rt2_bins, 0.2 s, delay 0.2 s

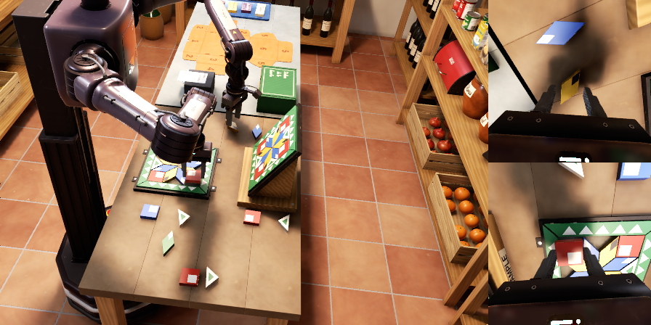R 330 -133 55, 0 0 -100, -100 3 0, 48. L 452 187 43, 0 0 -100, -52 -85 0, 50. Base. Camera 421 -1185 1073, 5 74 -67, 100 0 7

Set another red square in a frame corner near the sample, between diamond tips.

0 128 128 128 128 128 128 158 128 128 128 128 128 128 139 128 128 128
